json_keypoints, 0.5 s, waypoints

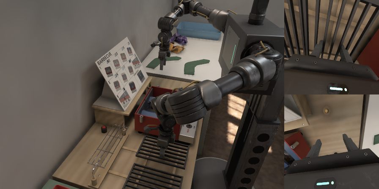R 450 -350 192, 0 0 -100, -21 -98 0, 70. L 415 304 48, 0 0 -100, -21 -98 0, 52. Base. Camera 446 1085 859, 8 -84 -53, -99 -11 2
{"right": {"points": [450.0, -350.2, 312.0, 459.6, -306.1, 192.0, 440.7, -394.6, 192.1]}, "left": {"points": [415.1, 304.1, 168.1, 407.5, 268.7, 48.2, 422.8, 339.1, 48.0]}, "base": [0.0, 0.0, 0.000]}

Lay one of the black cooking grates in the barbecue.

{"right": {"points": [448.8, -350.9, 312.0, 458.8, -306.7, 192.0, 439.9, -395.2, 192.0]}, "left": {"points": [413.7, 265.8, 273.8, 407.4, 236.1, 153.8, 420.4, 295.3, 153.8]}, "base": [-0.2, 0.0, 0.000]}
